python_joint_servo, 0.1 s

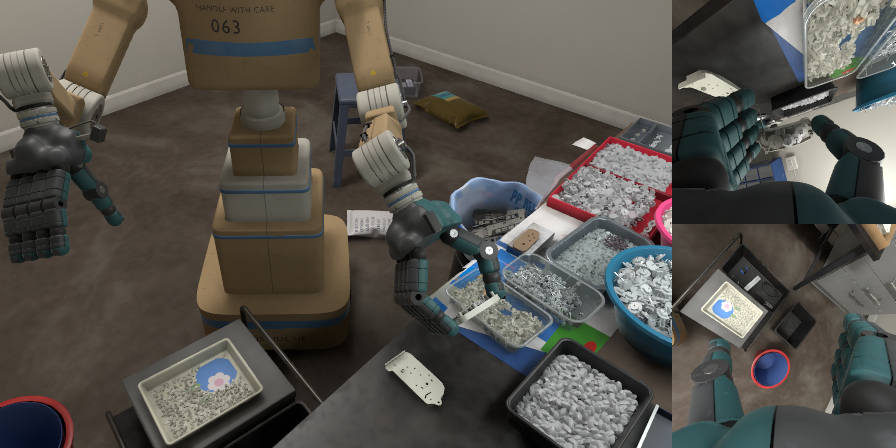R joints 36 27 101 39 -101 33, 643 -252 873, 43 22 -88, 89 -26 37, 156, tips 0 -96 181, 43 93 184, 14 93 184, -14 93 184, -43 93 184. L joints 44 16 68 -19 -71 -64, 792 398 833, 61 48 -63, -42 87 26, 79, tips 0 55 180, 43 -51 184, 14 -51 184, -14 -51 184, -43 -51 184. Torso joints 418. Camera 1357 188 1457, -78 1 -63, 1 100 0
right.servo_j([0.629, 0.477, 1.754, 0.672, -1.766, 0.577])
right.gripper.move(0.156)
right.move_thumb(0.000, -0.096, 0.181)
right.move_index(0.043, 0.093, 0.184)
right.move_middle(0.014, 0.093, 0.184)
right.move_ring(-0.014, 0.093, 0.184)
right.move_little(-0.043, 0.093, 0.184)
left.servo_j([0.773, 0.281, 1.194, -0.325, -1.247, -1.114])
left.gripper.move(0.079)
left.move_thumb(0.000, 0.055, 0.180)
left.move_index(0.043, -0.051, 0.184)
left.move_middle(0.014, -0.051, 0.184)
left.move_ring(-0.014, -0.051, 0.184)
left.move_little(-0.043, -0.051, 0.184)
torso.move(0.418)

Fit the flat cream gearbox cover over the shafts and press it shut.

right.servo_j([0.629, 0.478, 1.754, 0.674, -1.765, 0.577])
left.servo_j([0.792, 0.247, 1.136, -0.394, -1.181, -1.071])
left.gripper.move(0.064)
left.move_thumb(0.000, 0.042, 0.179)
left.move_index(0.043, -0.045, 0.184)
left.move_middle(0.014, -0.045, 0.184)
left.move_ring(-0.014, -0.045, 0.183)
left.move_little(-0.043, -0.045, 0.183)
